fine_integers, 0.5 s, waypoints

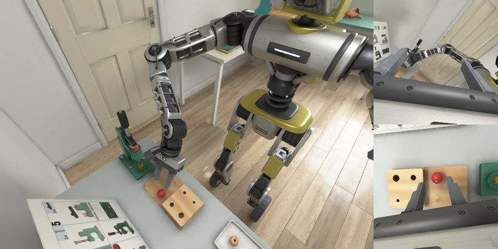R 521 -131 95, 43 7 -90, 15 -99 0, 42. L 359 226 529, 25 -97 -7, -88 -25 41, 110. Camera 684 157 700, -50 -50 -71, -70 71 -1
52096,-13114,9513,-30166,-2297,-6922,4211,35906,22606,52916,15783,-7608,10507,11000

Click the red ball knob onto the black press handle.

53748,-12885,2661,-30184,-2317,-7042,4212,35890,22586,52920,15776,-7610,10508,11000
